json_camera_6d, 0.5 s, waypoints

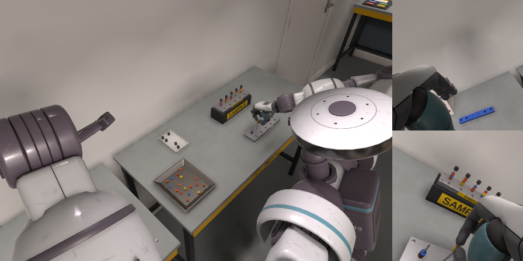R 355 -54 1554, -3 66 75, -55 -64 53, 0, tips 24 45 133, 27 71 136, 9 54 84. L -271 119 539, 2 72 70, 83 38 -41, 119, tips 21 14 152, 30 -130 154, 6 -130 154. Base. Camera 1130, -2 -72 -70
{"right": {"position": [0.355, -0.054, 1.554], "rotation": [-0.835, 0.398, -0.380, -0.549, -0.642, 0.535], "gripper": 0.000, "thumb": [0.024, 0.045, 0.133], "index": [0.027, 0.071, 0.136], "middle": [0.009, 0.054, 0.084]}, "left": {"position": [-0.271, 0.119, 0.539], "rotation": [0.560, -0.586, 0.586, 0.828, 0.380, -0.411], "gripper": 0.119, "thumb": [0.021, 0.014, 0.152], "index": [0.030, -0.130, 0.154], "middle": [0.006, -0.130, 0.154]}, "base": [0.000, 0.000, 0.000]}

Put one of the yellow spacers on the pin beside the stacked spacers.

{"right": {"position": [0.356, -0.037, 1.569], "rotation": [-0.835, 0.398, -0.380, -0.549, -0.642, 0.535], "gripper": 0.000, "thumb": [0.024, 0.047, 0.132], "index": [0.027, 0.069, 0.135], "middle": [0.009, 0.054, 0.085]}, "left": {"position": [-0.271, 0.119, 0.539], "rotation": [0.560, -0.586, 0.586, 0.828, 0.380, -0.411], "gripper": 0.119, "thumb": [0.021, 0.014, 0.152], "index": [0.030, -0.130, 0.154], "middle": [0.006, -0.130, 0.154]}, "base": [0.000, 0.000, 0.000]}
